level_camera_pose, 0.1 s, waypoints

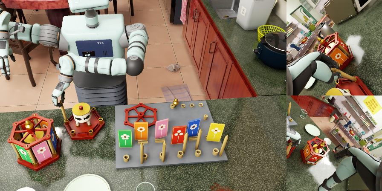R -576 682 919, 0 100 0, 8 0 -100, 81, tips 13 -10 103, 18 89 104, 3 90 105. L -388 868 885, -2 100 4, 46 -3 89, 6, tips 14 -31 103, 19 -50 103, 4 -50 101. Base. Camera 1036, 0 68 73, 100 0 0
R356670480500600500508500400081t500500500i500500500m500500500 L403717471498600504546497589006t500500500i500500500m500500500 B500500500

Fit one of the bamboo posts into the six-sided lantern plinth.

R356671480500600500508500400081 L403717471498600504546497589011t500503500i500497500m500498500
